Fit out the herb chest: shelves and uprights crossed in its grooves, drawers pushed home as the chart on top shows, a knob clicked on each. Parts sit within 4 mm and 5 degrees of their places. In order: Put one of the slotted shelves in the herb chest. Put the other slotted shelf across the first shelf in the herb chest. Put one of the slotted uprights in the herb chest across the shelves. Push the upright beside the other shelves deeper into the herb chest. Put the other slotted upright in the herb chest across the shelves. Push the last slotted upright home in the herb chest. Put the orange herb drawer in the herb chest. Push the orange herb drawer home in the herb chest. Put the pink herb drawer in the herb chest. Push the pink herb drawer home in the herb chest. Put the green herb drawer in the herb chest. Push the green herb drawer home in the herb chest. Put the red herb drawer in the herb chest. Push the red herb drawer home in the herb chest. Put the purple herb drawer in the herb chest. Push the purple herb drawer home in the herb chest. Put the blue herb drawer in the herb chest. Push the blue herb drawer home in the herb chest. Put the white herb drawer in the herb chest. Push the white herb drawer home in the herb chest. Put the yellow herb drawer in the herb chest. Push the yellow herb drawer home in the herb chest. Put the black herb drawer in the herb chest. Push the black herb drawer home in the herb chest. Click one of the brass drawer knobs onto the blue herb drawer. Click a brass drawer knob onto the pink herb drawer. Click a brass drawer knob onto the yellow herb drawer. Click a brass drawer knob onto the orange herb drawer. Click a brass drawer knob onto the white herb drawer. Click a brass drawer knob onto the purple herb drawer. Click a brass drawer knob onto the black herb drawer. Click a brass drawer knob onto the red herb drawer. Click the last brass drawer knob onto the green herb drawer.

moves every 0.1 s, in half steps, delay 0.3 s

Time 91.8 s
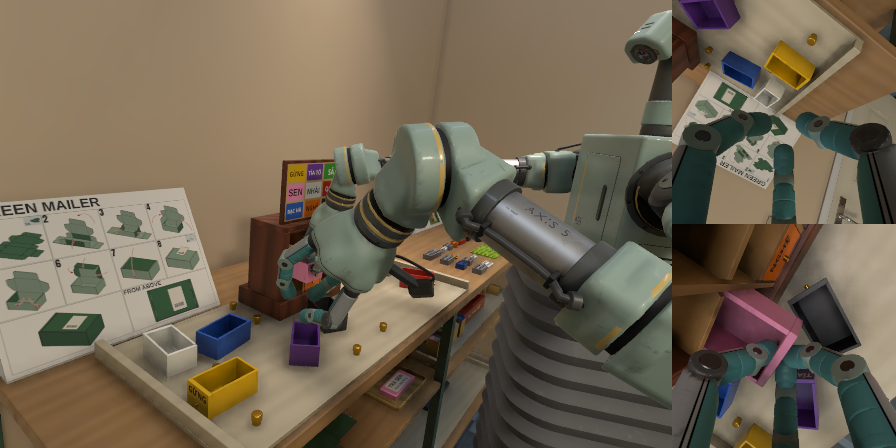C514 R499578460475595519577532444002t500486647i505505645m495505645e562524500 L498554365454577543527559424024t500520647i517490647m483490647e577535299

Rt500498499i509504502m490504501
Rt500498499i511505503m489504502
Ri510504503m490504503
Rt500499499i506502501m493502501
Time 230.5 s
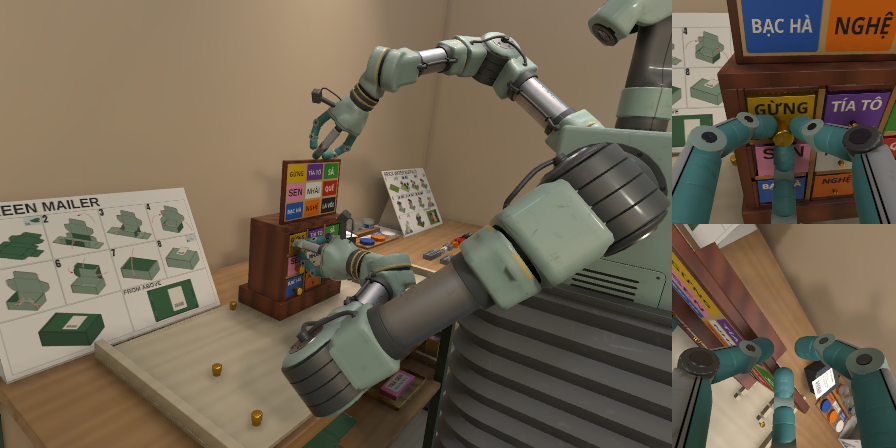C514 R495518489447576538521468592021t500482646i517509646m484509647e589458495 L491570465426506567556450566015t500515646i514492646m486492646e507576362

L517498488
L523498483t500502501i502499501
L520500482497500499500
L514500483495500494500t500497500i498502500m503502500
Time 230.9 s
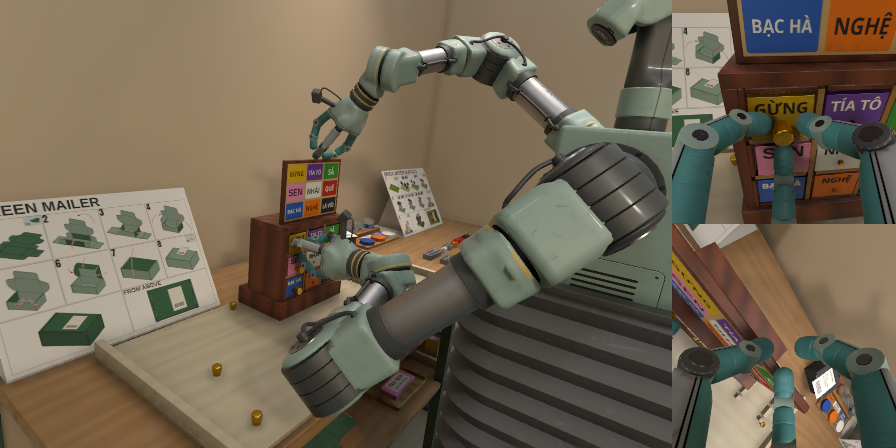C514 R495518489447576538521468592021t500482646i517509646m484509647e589458495 L491570465426506567556450566027t500521646i519489646m481489646e507576362

L500502471485498481500t500497499i497502499m503502499
L490506458473498464500t500493497i491505496m509505496
L479510448463496451500t500499500i498501500m501501500e493494490
L471512445457496443500t500496499i494503498m505503498e489488500
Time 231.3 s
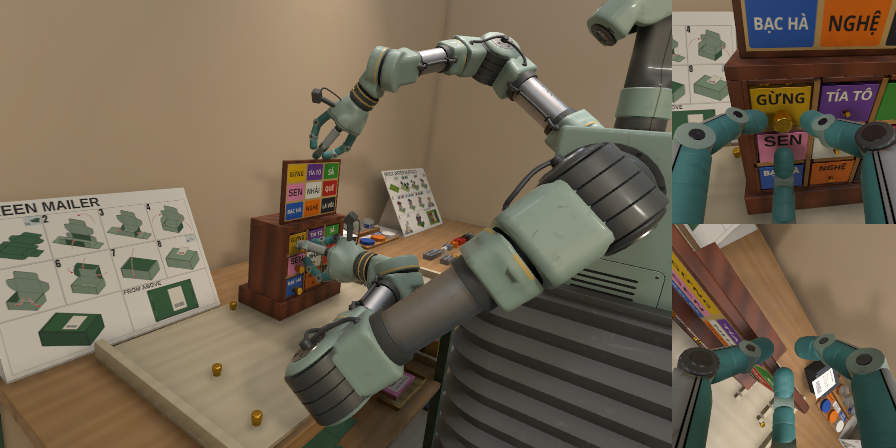C514 R495518489447576538521468592021t500482646i517509646m484509647e589458495 L494570462426508567555450567030t500523647i520488647m480488646e508578360

L465514443453496440500t500501501i501499501m498499501e483480510
Rm494500502 L463514442454496437500t500496499i495503498m505503498
L459518439454494437500t500502501i504498502m497498502
L452520432454490433500e439420492
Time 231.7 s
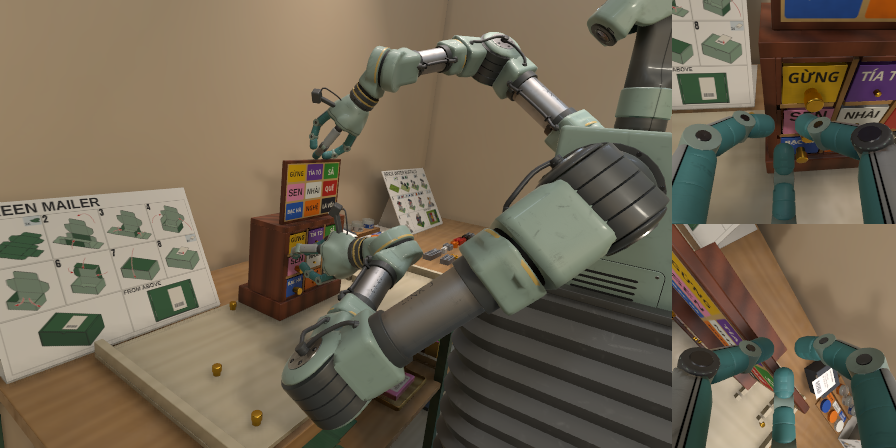C514 R495518489447576538521468592021t500482646i517509646m484509647e589458495 L491573454430538561541452577020t500519645i515491645m485491645e507577358

Rt500489503 L444526420452484427500e430398477
L436528406453474425500i502499501m498499501e433394464
L431534395455468426500
L427536388464458435500
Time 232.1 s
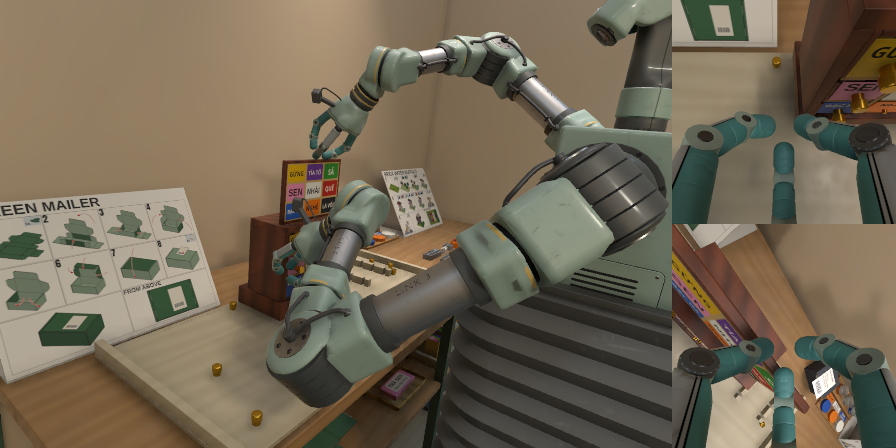C514 R495518489447576538521468592021t500482646i517509646m484509647e589458495 L484577443449575543522463590020t500518646i515491646m485491645e501569359

L423538383469452446500
L428540390477450460500
Rt500490504 L436538402484452474500
L456542428492464486500
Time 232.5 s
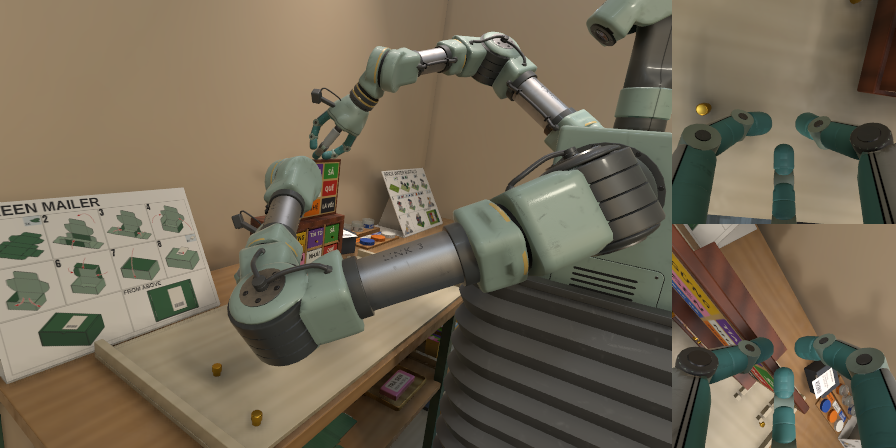C514 R495518489448576538521468592021t500482646i517509646m484509646e589458494 L473584425482597514494484599024t500519646i517490647m483490646e491553352

L474546457495478494500e513526485
L489538481497490499500e513530499
L498522495
hold
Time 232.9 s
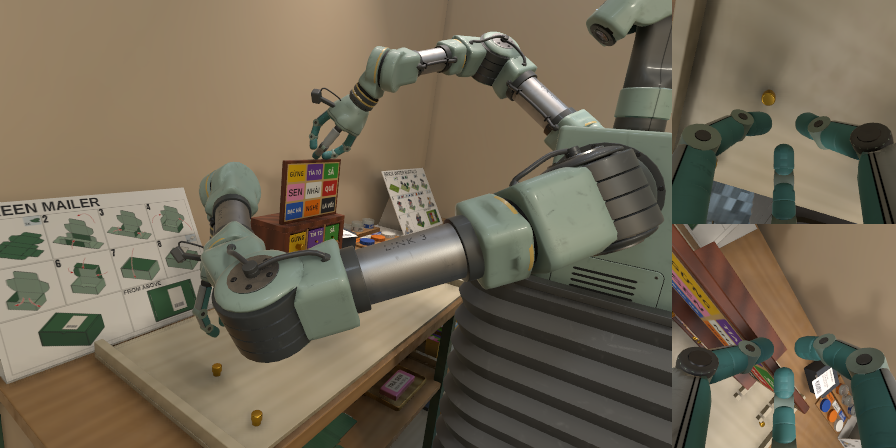C514 R495518489448576539521468592021t500482646i517509646m484510646e589458494 L461591408499600501465499594024t500519646i517490647m483490646e490548345

L503500501500500500500
hold
hold
L503516501
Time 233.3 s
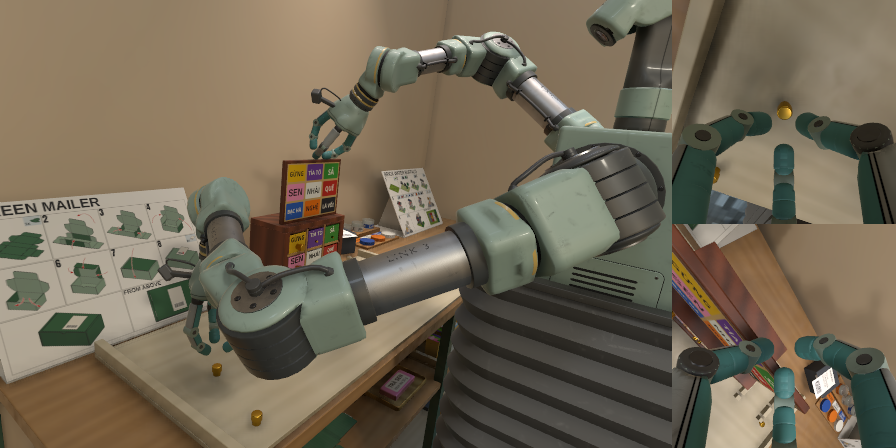C514 R495518489448576539521468592021t500482646i517509646m484510646e589458494 L460596405500600500460500592024t500519646i517490647m483490646e491552344

L503534501
L503546501
L501542502t500497500i496502500m503502500
Rm494500503 L503538501t500496500m504502500
L503532501i495503500m504502500
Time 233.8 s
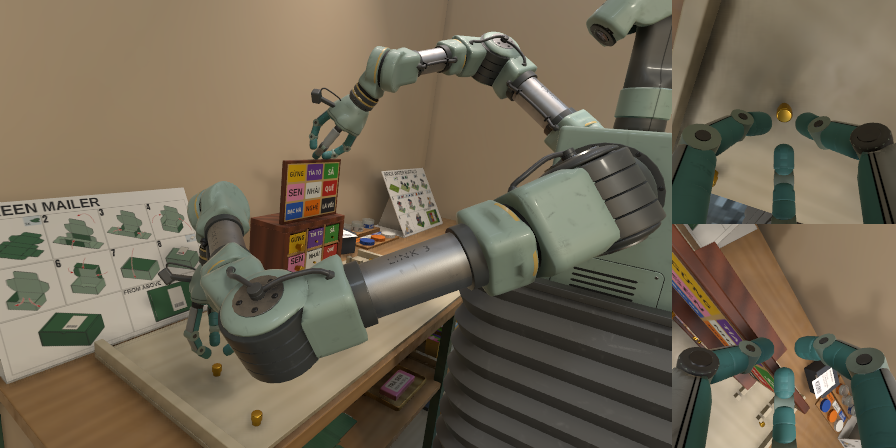C514 R495518489448576539521468592021t500482646i517509646m484510646e589458494 L460599405500600500461500592024t500519646i517490647m483490646e492553344

L503522501t500496500i495503500m504502500
Rt500489504m493500502 Lt500496501i495503500m504503500
Lt500499500i497502499m502502499
Lt500495497i491505495m509505495
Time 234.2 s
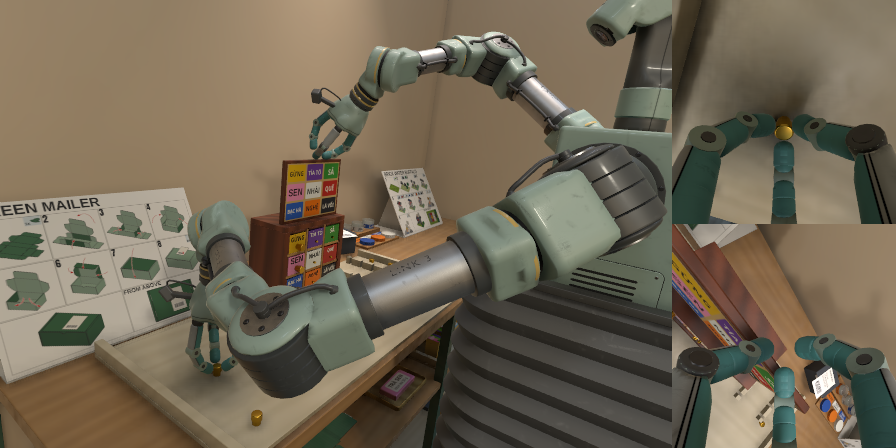C514 R495518489448576539521468592021t500482646i517509646m484510647e589458494 L460606405500600500460500592016t500516646i514492647m486492647e494558345

Lt500490494i486509491m514508491
Lt500488493i484509489m516509490
Li485509490
hold
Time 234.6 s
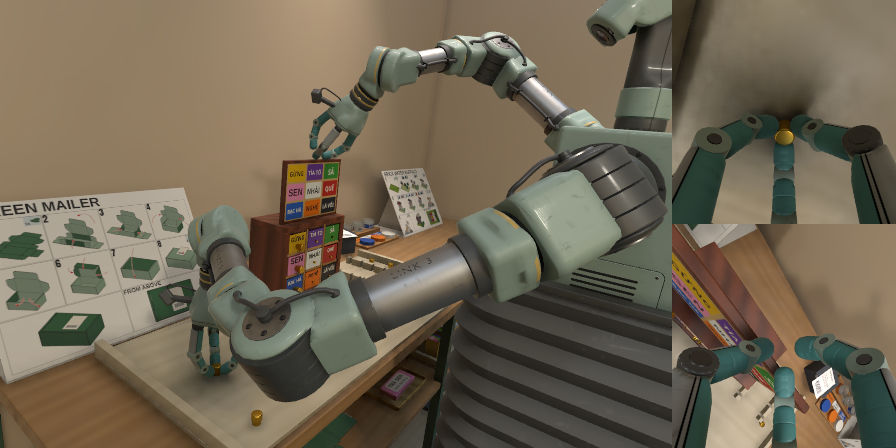C514 R495518489448576539521468592021t500482646i517509646m484510647e589458494 L460607405500600500461500592012t500515646i511493647m488493646e495558345

Rm492499502
hold
L503486501
L503462501
L510446507501506502500
L526442514502514504500
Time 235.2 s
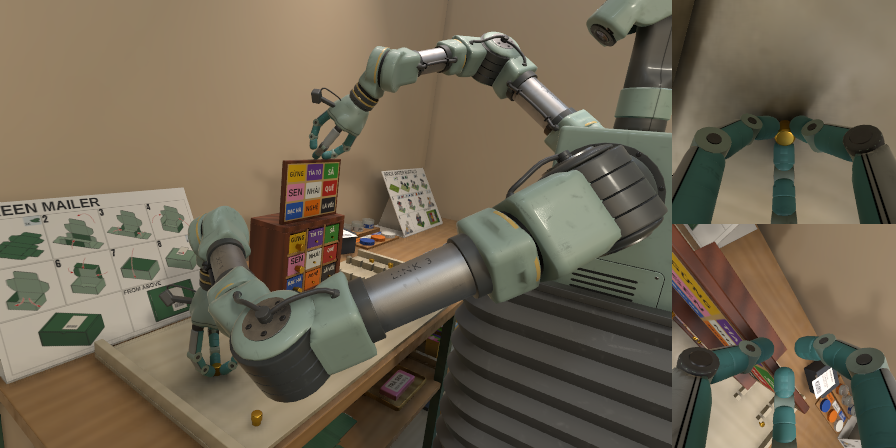C514 R495518489448576539521468592021t500482646i517509646m484510647e589458494 L460607405500600500460500592011t500514646i511494646m488493646e495559345

L554454533502532505500
L585464552505550511500e502508514
L604474574508564518500
L608476589511572528500
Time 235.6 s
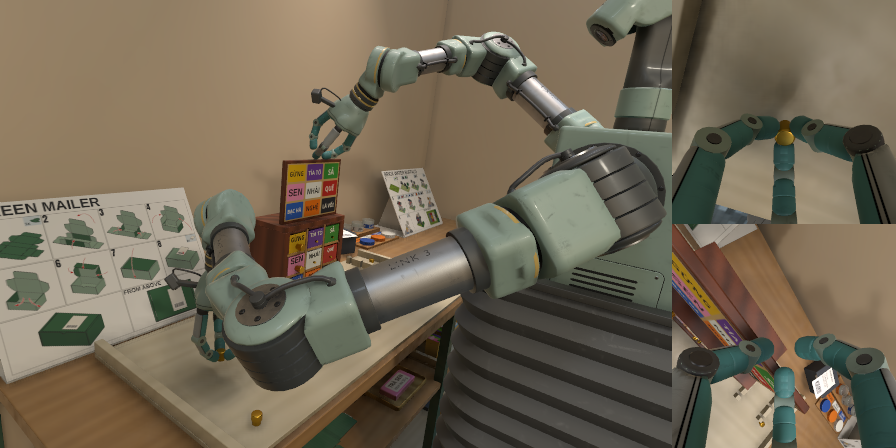C514 R495518489448576539521468592021t500482646i517509646m484510647e589458495 L463600407499600501465499594011t500514646i511494646m488493646e493555344

L599474602513574538500
L588474607516574550500e529556568
L576476610517570558500e545572574
L566480611517564567500
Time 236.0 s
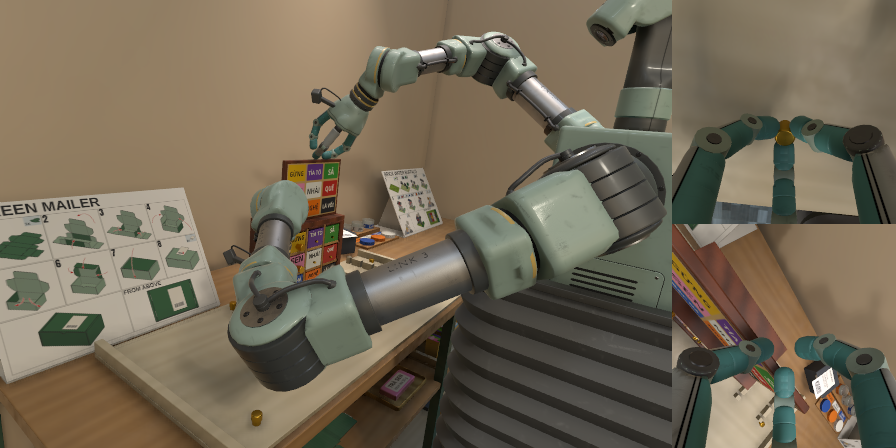C514 R495518489448576539521468592021t500482646i517509646m484510647e589458495 L479595419488599508502492600011t500514646i511494646m488493646e494557347

Rm491499501 L558486610516558574500e551566565
L552494606517552580500e527532549
L550500600515546587500e515512542
Rm492499502 L546506596515540592500
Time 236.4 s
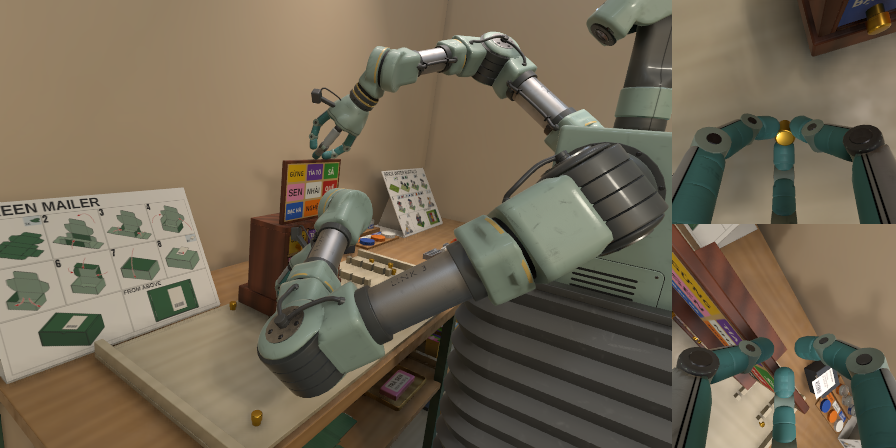C514 R495518489447576538521468592021t500482646i517509646m484510647e589458495 L491591439461588527545492589011t500514646i511494646m488493646e500567359

L546514591514532595500
L546522587515526596500
Rt500489505 L544526579513520593500e525502579
Rm493499503 L539526568512514585500e523492589
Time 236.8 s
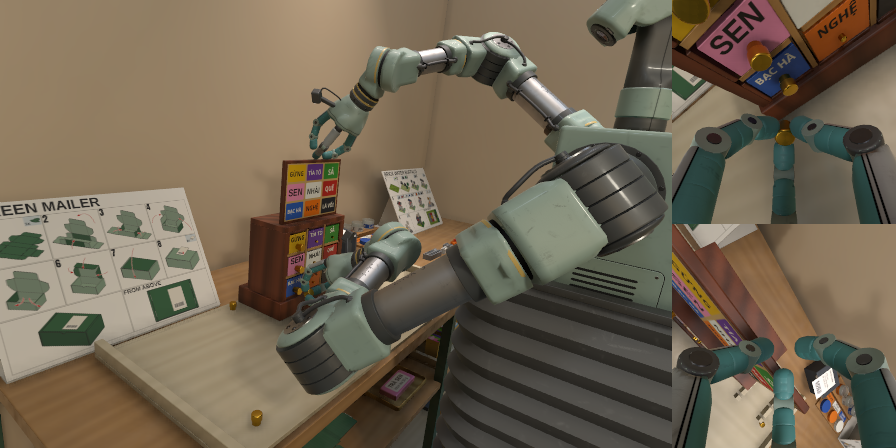C514 R495518489447576538521468592022t500482646i517509646m483510646e589458495 L498591457434558548566515574011t500514646i511494646m488493646e504572368

L524520557511508568500e518484584
Rt500489504 L504514547507504545500
L489506534504502524500
Rt500489503m494500502 L489502518
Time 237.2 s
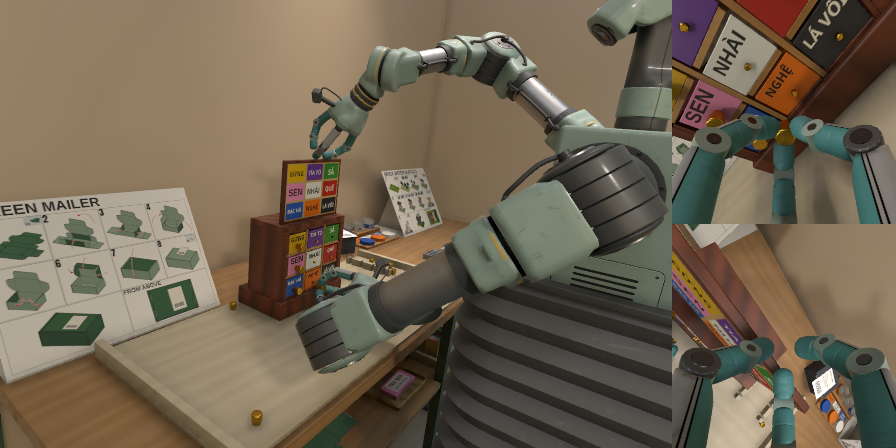C514 R495518489447576538521468592022t500482647i517509646m483509647e589458495 L505595470420514558558543569011t500514646i511494646m488493646e509574380

Li486509491m514509491
L498500501
hold
Rt500490503
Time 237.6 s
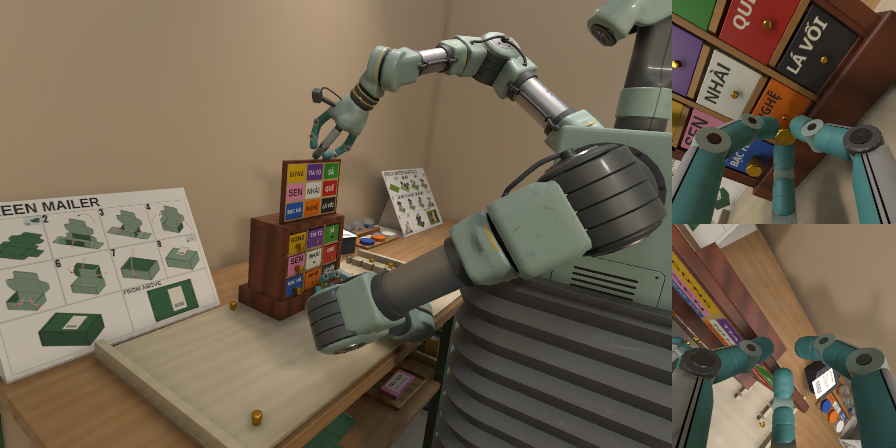C514 R495518489447576538521468592022t500482647i517509646m483509647e589458494 L504596476420500559551550570011t500514646i511494646m488493646e511572389

hold
Rm494500502
L498498501
Rm495500502 L493496503
L490496507
L490496507
Rt500491502m495501502 L490498507
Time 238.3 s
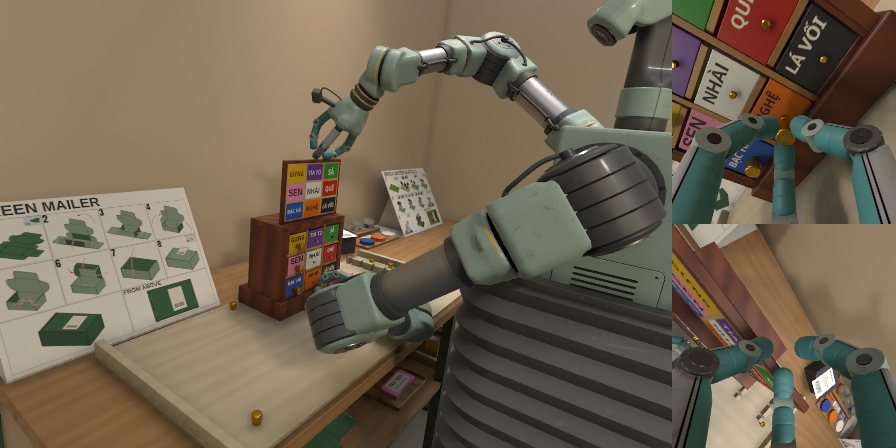C514 R495518489447576538521468592022t500481646i517509646m483509647e589458494 L504596476420500559552550570011t500514646i511494646m488494646e511572389

L492498506
L494498505
Rt500491503
L498498501
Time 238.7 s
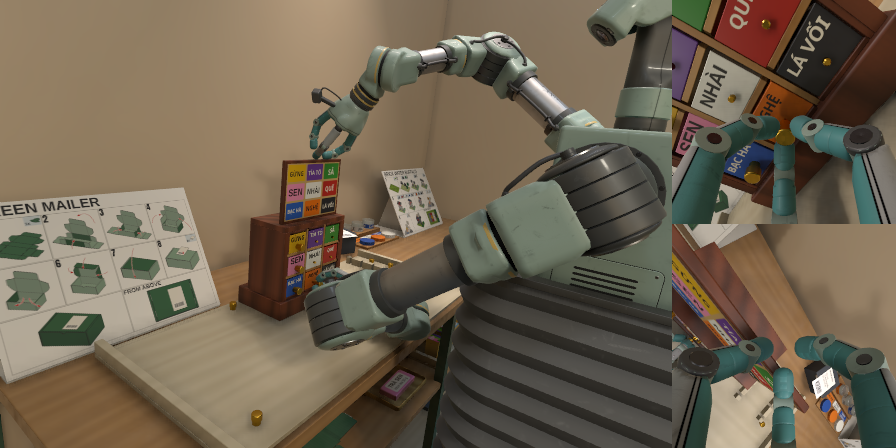C514 R495518489447576538521468592022t500481646i517509646m483509647e589458494 L502596477420500559552550570011t500514646i511494646m488494646e511571389

Rt500491504
hold
hold
L498498501
Rm494499502 L495498504
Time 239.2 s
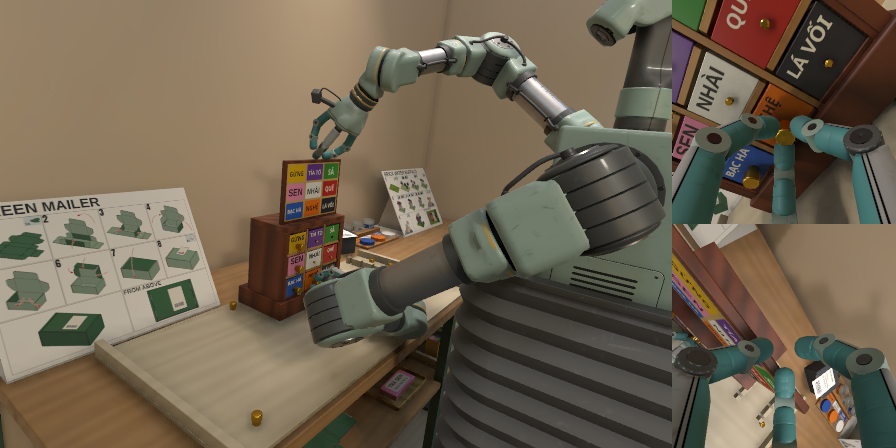C514 R495518489447576538521468592021t500482646i517509646m484510647e589458494 L501596478420500559552550570011t500514646i511494646m488494646e510570390

L494498505
L494498505
hold
hold
Rm494498502
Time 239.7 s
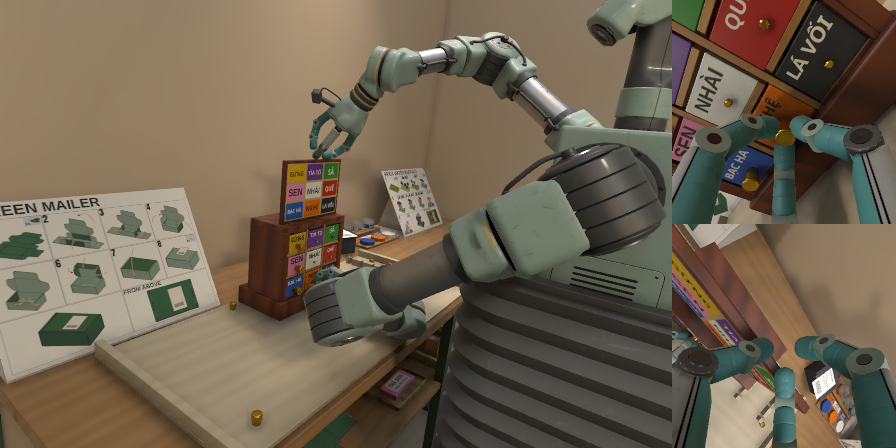C514 R495518489447576538521468592021t500482646i517509646m484510647e589458494 L501596478420500560552550570011t500514646i511494646m488494646e510570390

Rt500491504
Rm493498502
hold
Lt500494497i493505496m507505496
L496498502t500499500i499500500m501500500
Lt500502500i501499500m499499500
L498498501t500503500i502499500m498499500
Rm493497501 Lt500504500i503499500m497499500
L501498497t500507500i508496500m494497500
L505498496m494496500
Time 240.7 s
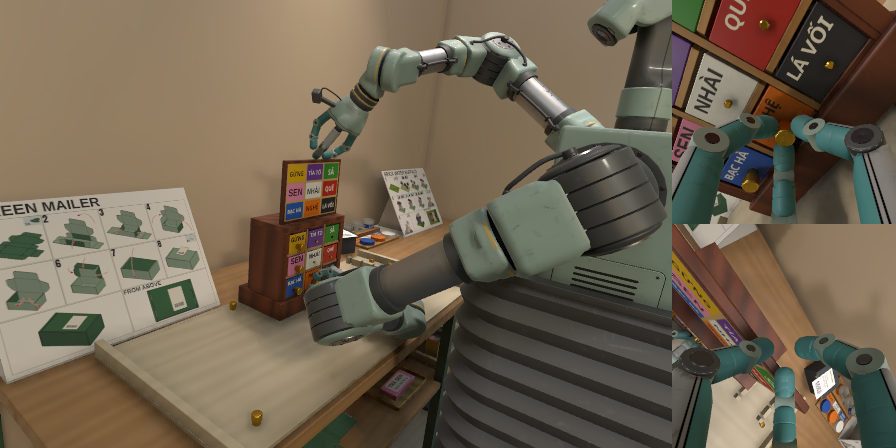C514 R495518489447576538521468592021t500482646i517509646m484510647e589458495 L500596479420500560552550570015t500516646i512493646m487492646e510570390

L506498495
Rt500490503 L511500491t500502501m497498501
L519498485
L524498480499502498500
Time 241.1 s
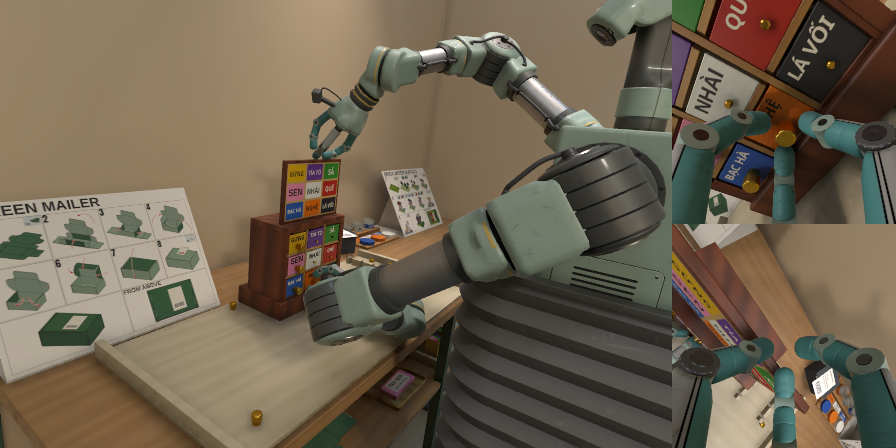C514 R495518489447576538521468592021t500482646i517509646m484510647e589458495 L500596478420500559552550570028t500523646i519489646m481489646e510570390

L521496479502502495500
L512496468505506478500t500498499i499501499m502501499
L501494449511512451500t500494498i493504497m508504497
L489492428516516423500t500499500i499500500m502501500
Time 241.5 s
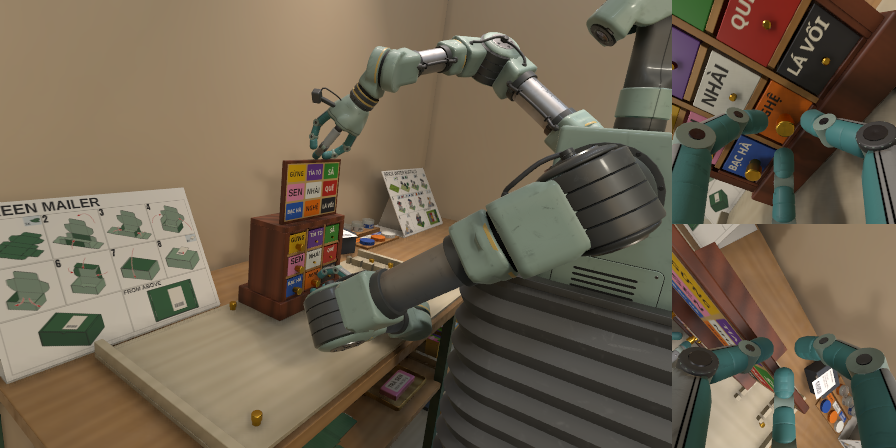C514 R495518489447576538521468592021t500481646i517509646m484509647e589458495 L503596476420501560552550569032t500524647i520488646m479488647e511571389

L481488414518516400500t500495498i494503498m506504497
Rt500491504 L477486405518510384500t500499501i501499502m499500501e412406355
L474486400514504380500t500498499i498501499m503502499
L473486396506494379500t500501502i502499502m498499502
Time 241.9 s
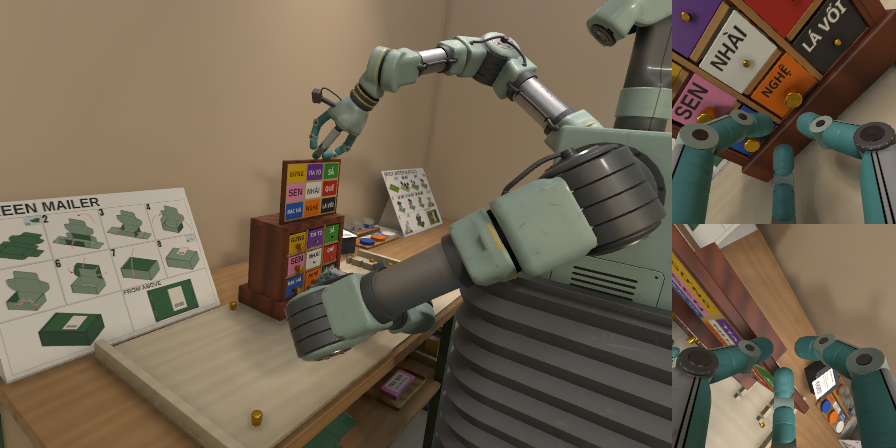C514 R495518489447576538521468592021t500481646i517509646m484509647e589458495 L503596467428521566569526568024t500521646i517490645m483490646e505569379

L470486391498486380500t500498499i496502499m503502499
L469484389490478386500t500502501i502499501m498499501
L469484389483472396500t500501501i501499501
L469486389478466407500e496384408
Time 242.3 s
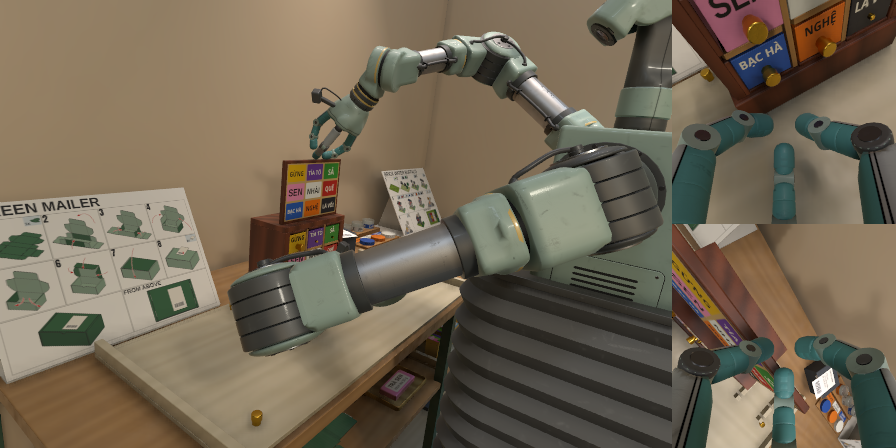C514 R495518489447576538521468592021t500482646i517509646m483510647e589458495 L500595450457558569568471567022t500519646i516490646m484491646e491552353

L466486381468460416500e504398421
L462486372461454423500e511416431
Rt500490503 L459486361453450436500e515430441
L459488352446448450500
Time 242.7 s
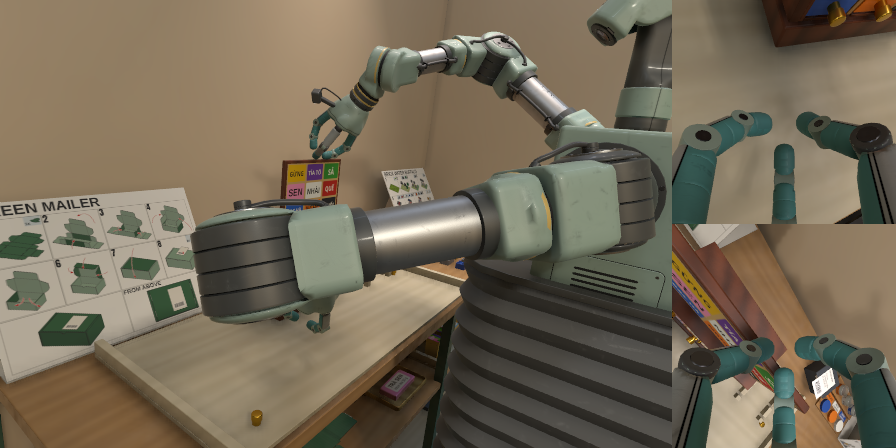C514 R495518489447576538521468592021t500482646i517509646m483510647e589458495 L495594430489581558529447580024t500520647i517490647m483491646e488532331

L460488345443448471500
L462490344440452488500
L466494357444458503500
L472500379452466511500
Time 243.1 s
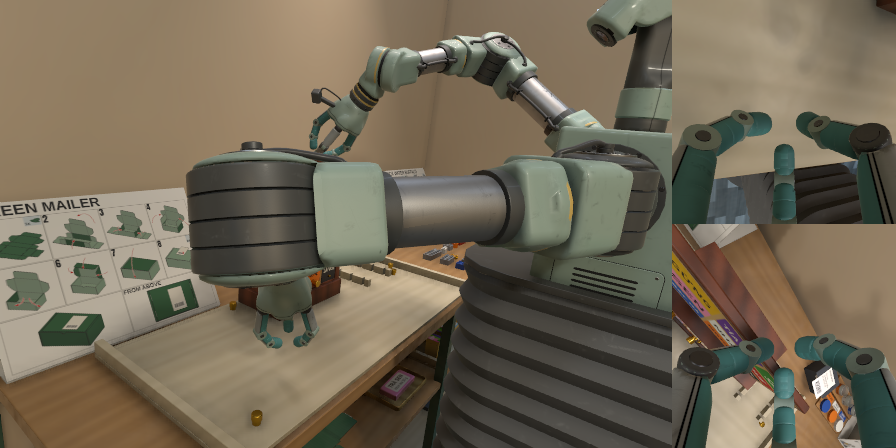C514 R495518489448576538521468592021t500482646i517509646m483510646e589458495 L489592406508594534486467593024t500520647i517490647m483490646e490519319

Rm494497502 L480516417466478511500
L487530451477488508500
L493528479
hold
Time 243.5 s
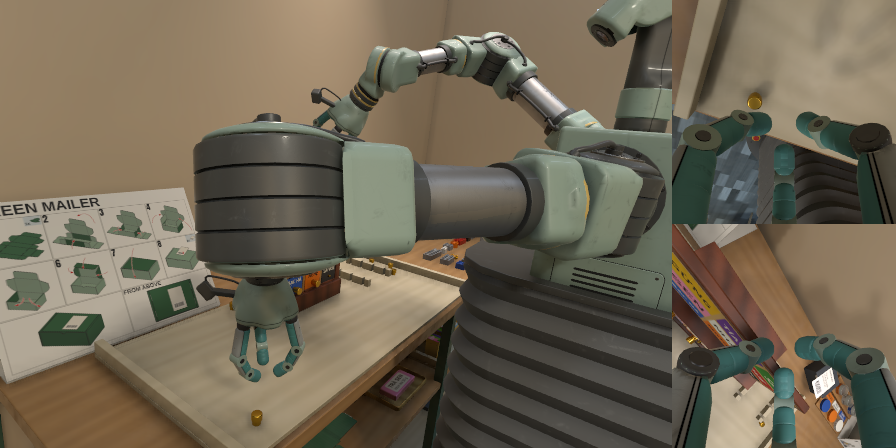C514 R495518489448576539521468592021t500482646i517509646m483510646e589458495 L484592382503600507463494593024t500520647i517490647m483490646e494514312

hold
hold
hold
L501518502
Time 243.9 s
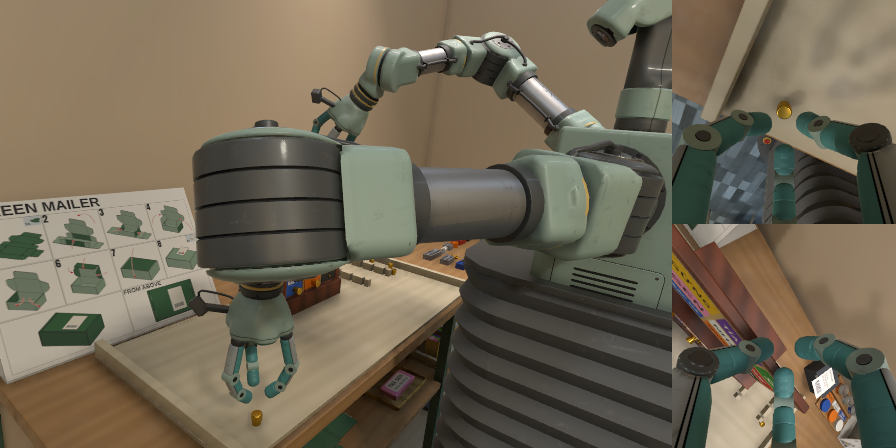C514 R495518489448576539521468592021t500482646i517509646m483509647e589458494 L482596377500600500460500592024t500520647i517490647m483490646e494514312

L503536501
L503546501
L503544501t500495500i496503500m503501501e492514517
L501538502t500494500m504502501
L501532502t500494500i495503500m504502500
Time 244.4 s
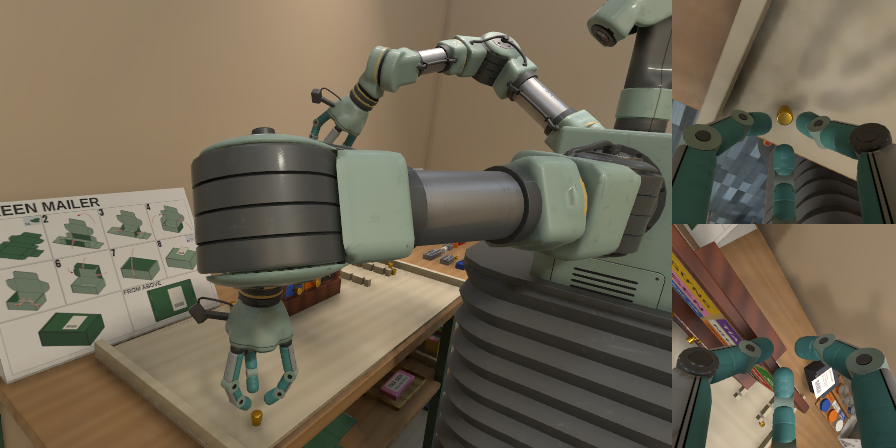C514 R495518489448576539521468592021t500482646i517509646m483509647e589458494 L482600377500600500460500592024t500520647i517490647m483490646e494516312

L502520499t500494500i495503500m505503500
L503510501t500498500i495503500m501501500
Lt500496498i495503498m505503498
Rm494498502 Lt500492495i490506493m511507493
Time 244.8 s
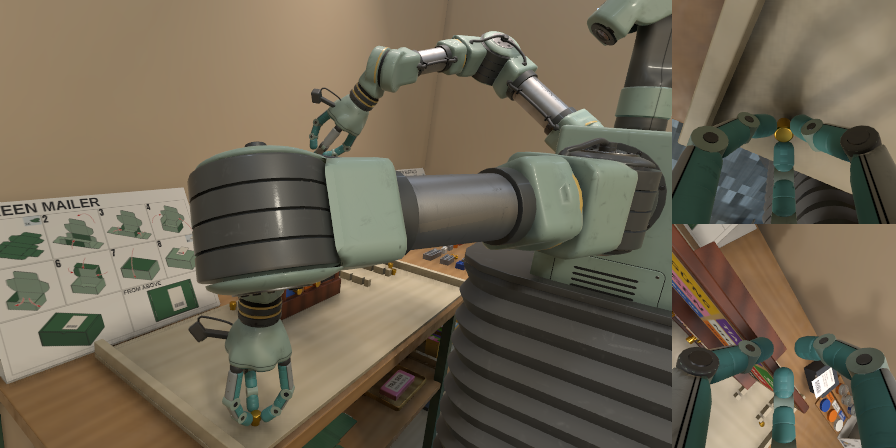C514 R495518489448576539521468592021t500482646i517509646m483509647e589458495 L482607377500600500460500592015t500514647i513492647m486492647e493518314

Lt500487493i484509489m517510489
Rt500491504 Lt500487493i483509489m517510489
Li484509490
Lm516509490
Rm494498501
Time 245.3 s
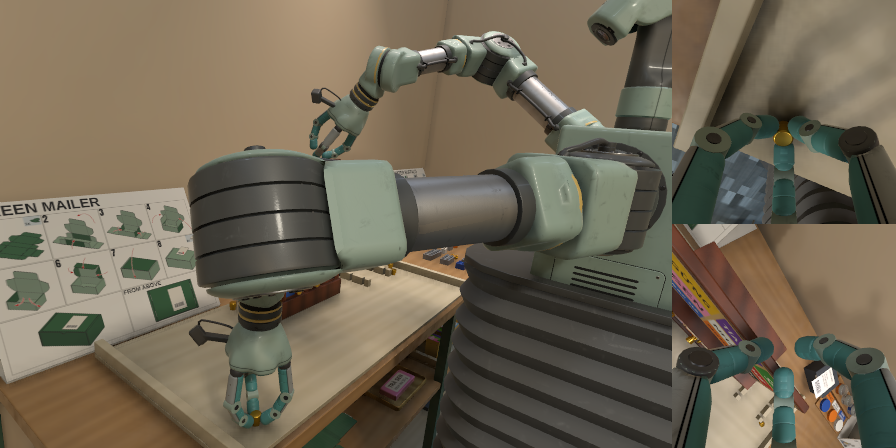C514 R495518489448576539521468592021t500482646i517509646m483509647e589458495 L482607377500600500460500592011t500512646i512494646m487493646e493519315

hold
hold
Rt500490503
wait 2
L502474504
L503450507500502500500
L505438526507504497500
L514444551517508488500
L523458590528514481500
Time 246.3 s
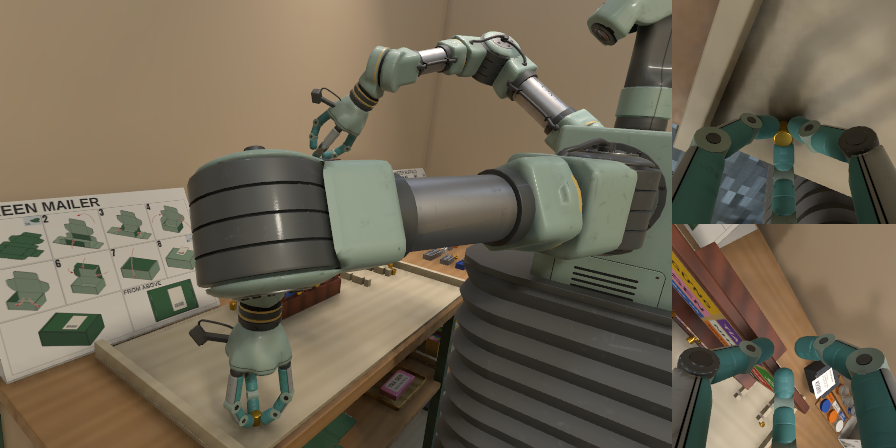C514 R495518489448576538521468592021t500482646i517509646m483510646e589458495 L482607377500600500460500592011t500512646i512494646m487493646e493518315

L530466625538520476500
L536472648542520481500i483508490
L540472657543516487500e472514570
L544472660542510501500e474514578
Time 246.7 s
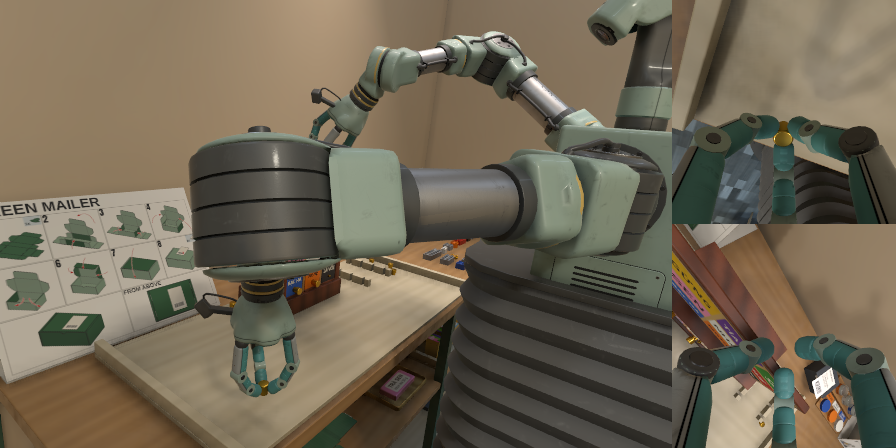C514 R495518489448576539521468592021t500482646i517509646m483510646e589458495 L484597385506600508464494593011t500512646i512494646m487493646e492515315

Rt500489503 L544472660540504515500e475514581
L545476653538496531500e480530582
L545478642539490542500e486554581
Rt500490504 L544480631539484553500e496594583
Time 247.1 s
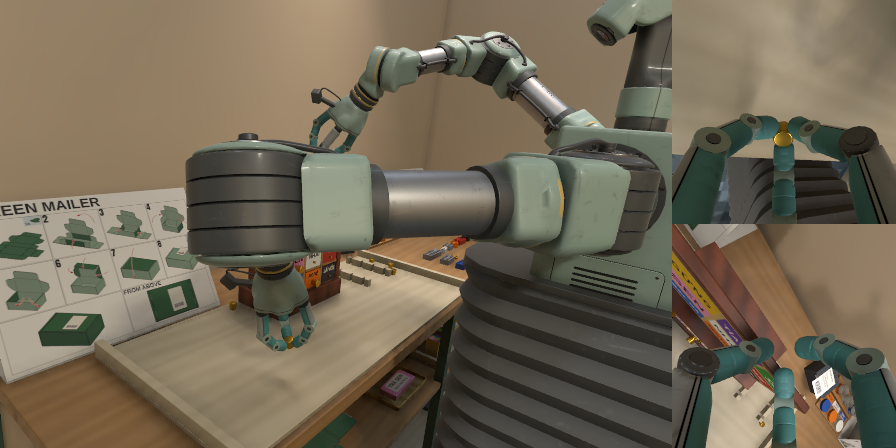C514 R495518489448576538521468592021t500482646i517509646m483510646e589458495 L491593412516594530472475593011t500512646i511493646m487493646e488518327

L541480624541478562500e507622598
Rm495498502 L538482619545472574500e520638621
L536480613551466583500e539648638
L534482610553464588500e564658647
